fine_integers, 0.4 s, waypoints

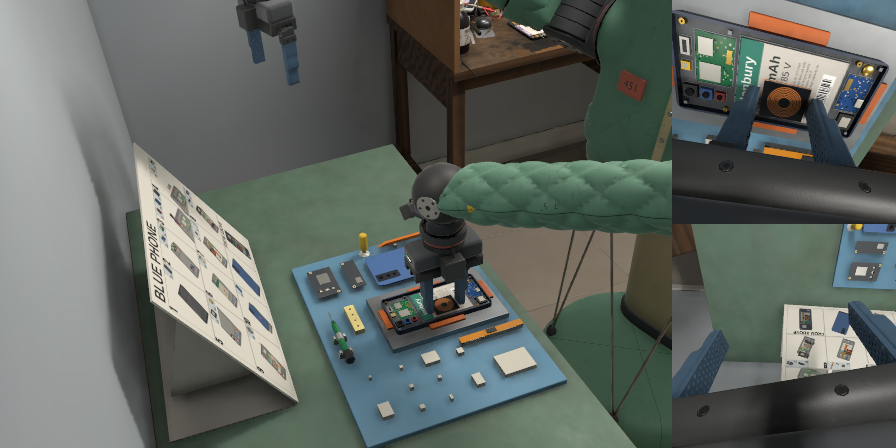R 782 -300 343, 0 0 -100, 0 100 0, 110. L 731 75 42, 0 0 -100, -96 27 0, 44. Camera 1265 716 829, -39 -70 -60, -83 55 -10
78152,-30007,34283,-5,-31396,2,11000,73094,7501,4218,-19032,24991,36,4372

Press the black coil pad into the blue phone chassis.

78144,-30012,34287,-7,-31386,1,11000,73085,7504,4657,-19030,24987,15,4372
